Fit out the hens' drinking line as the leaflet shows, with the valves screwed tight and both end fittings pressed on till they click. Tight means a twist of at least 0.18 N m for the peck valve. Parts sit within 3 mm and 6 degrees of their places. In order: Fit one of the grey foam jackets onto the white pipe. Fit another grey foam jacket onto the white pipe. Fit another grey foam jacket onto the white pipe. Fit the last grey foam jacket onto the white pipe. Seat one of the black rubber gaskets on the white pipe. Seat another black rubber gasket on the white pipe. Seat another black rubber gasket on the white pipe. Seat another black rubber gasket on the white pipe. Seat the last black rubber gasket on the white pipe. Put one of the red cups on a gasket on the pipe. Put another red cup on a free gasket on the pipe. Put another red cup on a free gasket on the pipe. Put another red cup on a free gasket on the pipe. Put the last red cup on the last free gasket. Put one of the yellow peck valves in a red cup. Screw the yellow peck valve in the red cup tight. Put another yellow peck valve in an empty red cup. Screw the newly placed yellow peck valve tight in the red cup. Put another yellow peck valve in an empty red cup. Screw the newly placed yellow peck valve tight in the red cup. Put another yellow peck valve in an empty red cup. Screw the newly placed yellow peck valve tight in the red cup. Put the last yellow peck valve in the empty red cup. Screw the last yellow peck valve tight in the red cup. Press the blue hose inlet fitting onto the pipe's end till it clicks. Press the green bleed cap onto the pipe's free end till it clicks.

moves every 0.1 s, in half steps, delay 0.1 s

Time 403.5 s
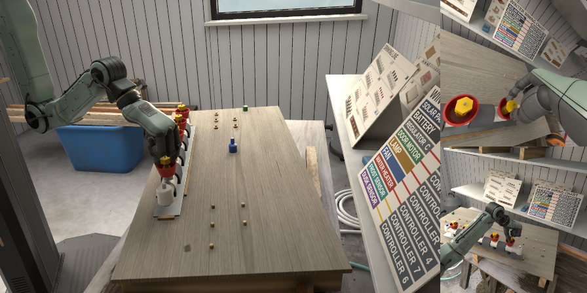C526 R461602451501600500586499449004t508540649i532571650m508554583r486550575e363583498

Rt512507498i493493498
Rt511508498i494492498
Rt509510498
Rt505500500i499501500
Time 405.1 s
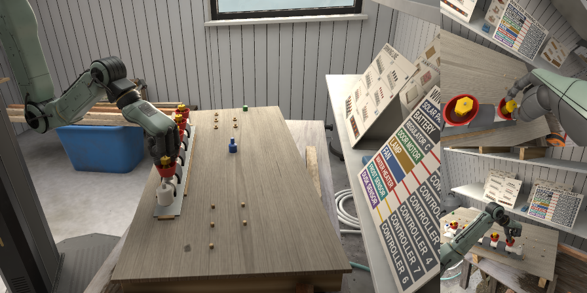C526 R461602451501600500586499449000t505543649i535568650m508554583r486550575e363583498

Rt510504499i494496498
Rt511504498i493496497
Rt513505498i493496497
Rt513506498i493495497
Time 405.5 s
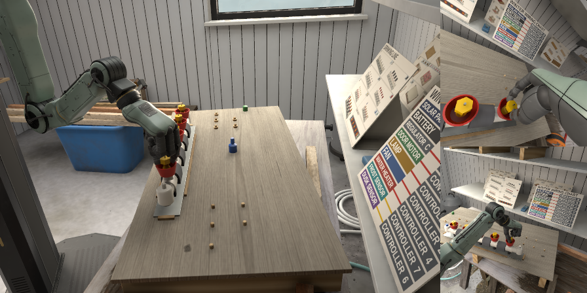C526 R461602451501600500586499449005t508539649i531571650m508554583r486550575e363583498

Rt513508498i494493498
Rt512509498
Rt508500500i497501500
Rt507497500i498503500
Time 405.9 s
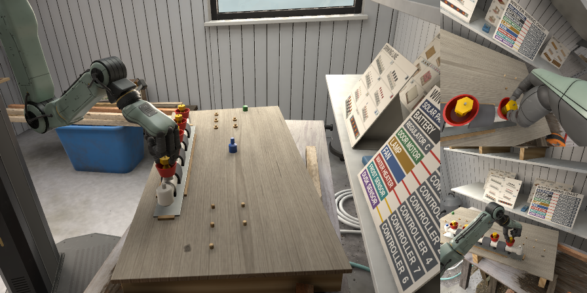C526 R461602451501600500586499449009t515536648i523575650m508554583r486550575e363583498

Rt505496500i498505500
Rt499497500i502503500
Rt490500500i509500500
Rt484505500i515495500
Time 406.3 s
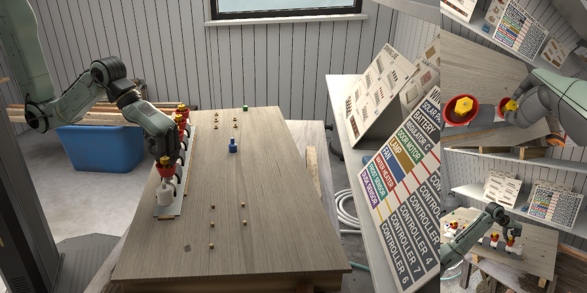C526 R461602451501600500586499449016t521532649i521579650m508554583r486550575e363583498

Rt484509500i514492500
Rt492509500i508492500
Rt500509500i500492499
Rt506509499i495491498
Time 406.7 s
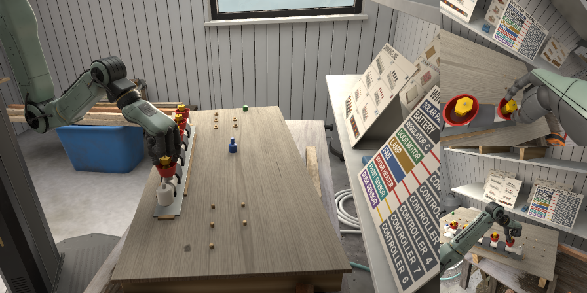C526 R461602451501600500586499449005t503539649i538572651m508554583r486550575e363583498

Rt508510499i494491498
Rt509506499i496494498
Rt510506499i496494497
Rt511505499i495495497
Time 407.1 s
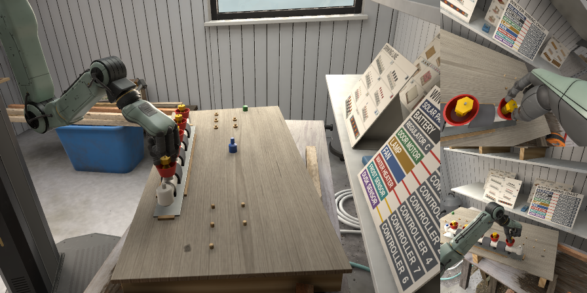C526 R461602451501600500586499449001t504542649i535569651m508554583r486550575e363583498

R500500500t512505499i493496498
Rt514505499i492496498
Rt516505499i492495498
Rt517506498i493494497
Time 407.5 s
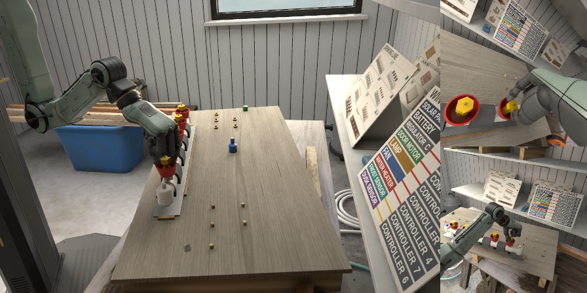C526 R461602451501600500586499449005t505539648i530572650m508554583r486550575e363583498

Rt517508499i494493498
Rt517509499
Rt515506499i498495498
Rt515500500i498501499
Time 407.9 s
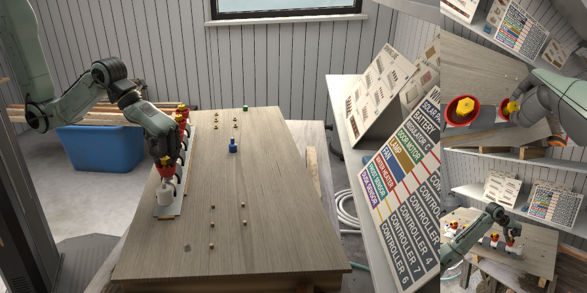C526 R461603451501600500586499450009t508536648i523574651m508554583r486550575e363583498

Rt512496501i498504500
Rt509496501
Rt504498500
Rt500499500i501501500
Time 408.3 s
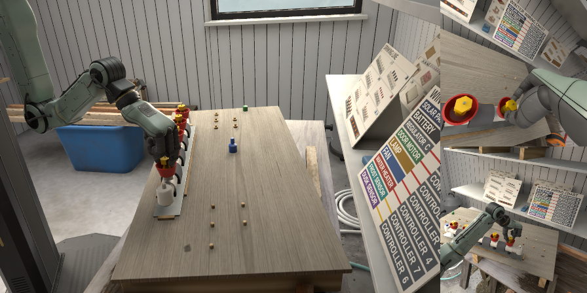C526 R461602451501600500586499449015t521532649i520578651m508554583r486550575e363583498

Rt498499500
Rt500501500i499500500
Rt499501500i499501500m500500502r500499502
Rr500498504
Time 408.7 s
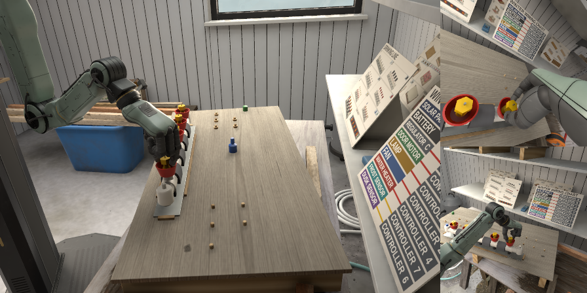C526 R461602451501600500586499449016t521531649i521579651m508554583r486550575e363583498

Rt499500500m499500503r500499504
R500500500500506500500t499503500i501494500m499499505
R500500500500520502500t499505500i501493500r500500501
R500498500500530502500i501493499
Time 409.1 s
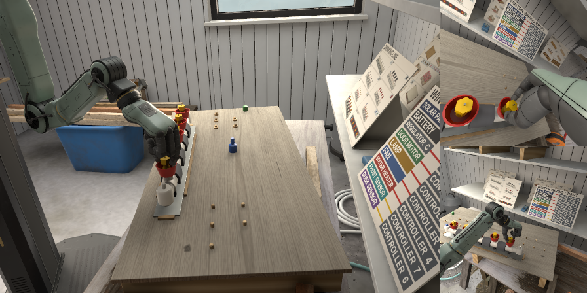C526 R461602451501600500585499447014t520533649i521579651m508553587r486549579e363583498

R500498500500532502500t500503499i500494498
R500498500500524500500t502512496i502485495m500500497r500500497
R500498500500512500500t504522493i504477492m500500496r500500496
R500498500500510500500t504525492i504475491
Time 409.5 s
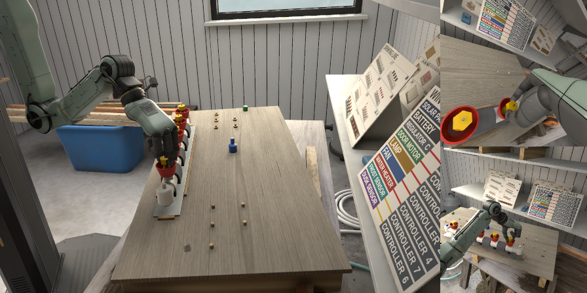C526 R461602451500600500572500430010t518535648i521575650m508553589r486549579e364583498

R500498500500518500500m500500496r500500497
R498498500500528500500r500500497
R498498500500536502500t506525492m500500496r500500497
R498498498500538502500t508525492m500500496r500501497
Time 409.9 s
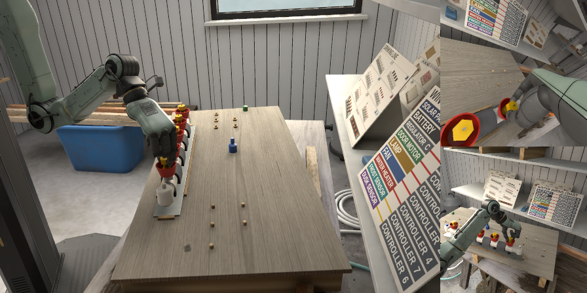C526 R461602451501600500561500421009t516536648i521573650m508553584r486549574e366583498

R496498499498540502500
R496498499498540502500t511525492m500500497r500501497
R496498499500540500500t514525492m501500497r500501497
R496498499500538500500
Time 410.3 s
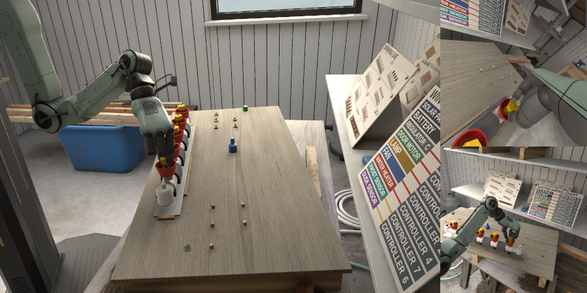C526 R461602451500600500536500407008t511536648i522572650m508553580r486550571e371583497

R494498499500536502500t518525493i503478492m500501497r500501498
R494498499500528502500
Rt521526492i503479492r500501499
hold
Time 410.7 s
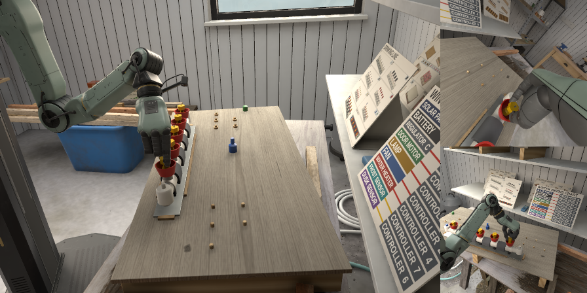C526 R461602450501600499513499401008t508536647i522571650m508554576r486551568e376582496

R494500501500504502500t523526492i502480492
hold
hold
R498500500500500500500
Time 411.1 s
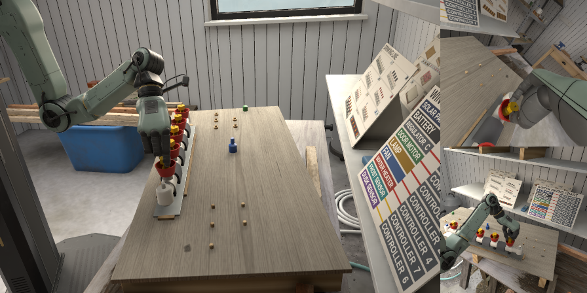C526 R461602450501600499512499401008t508536647i522571650m508554576r486552567e376582496

Rt524527492i503481493
hold
hold
hold
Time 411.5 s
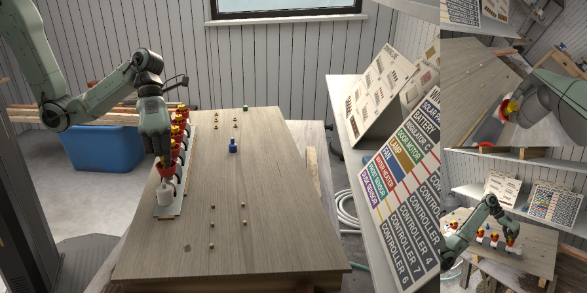C526 R462602450501600499513499401008t509536648i523571650m508554575r486552567e376582496

Ri501480492
R500500500500500500500
hold
hold
hold
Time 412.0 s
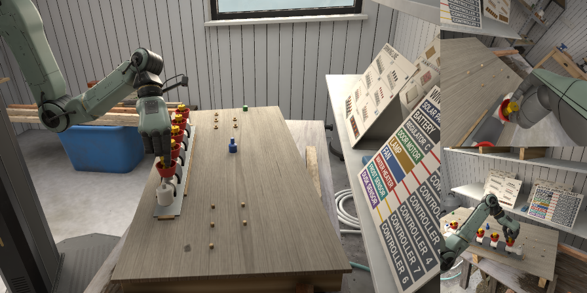C526 R462602450502600499514499401008t509536648i522571650m508554575r486552567e376582496

R496498501501496504500t514518496i501487496
R492498502501484504500t504504499i500497499
R492498502500474502500t500499500i500500499
R494498501500474500500i500500499
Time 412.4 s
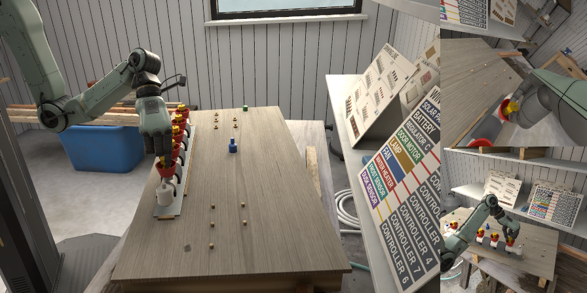C526 R462602451500600500524500403010t509535647i522573650m508554575r486552567e375582496

R494498501500484500500t500499500i500500499
R496500501t500499500i500499500
Rt500496500i500501500
Rt504494501i499506500m500499505r500498504
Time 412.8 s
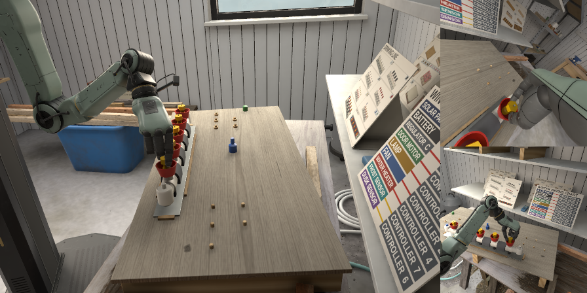C526 R461602451500600500534500406012t509534648i521576650m508554575r486552567e371582497

Rt507493501i498511500r500499506
Rt507496501m500499508r500499506
R500494500t505499500i499504500m500501505r500499507
R500478500i500499500m500502504
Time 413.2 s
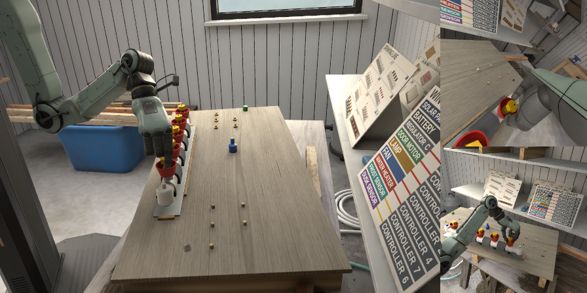C526 R461602451500600500533500406024t517527649i520586650m508553583r486550574e371582497

R502464500t502500500m500500503r500499504
R502460500t501500500m500500503
R500466500
R500482500m500500502r500500501
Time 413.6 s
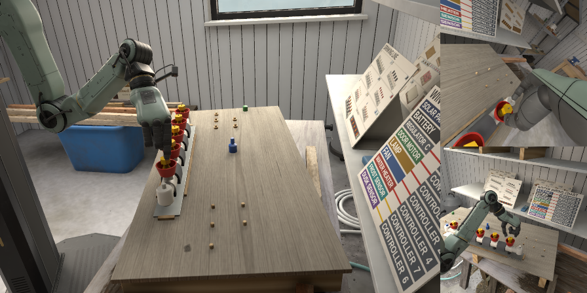C526 R461595451500600500534500406023t519527648i520585650m508554587r486549579e375582496

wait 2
Rm500499501
Rt500498501i500504501m500499504
Rt500487502i502514502m499501519
Rt501474502i505527502m498522546
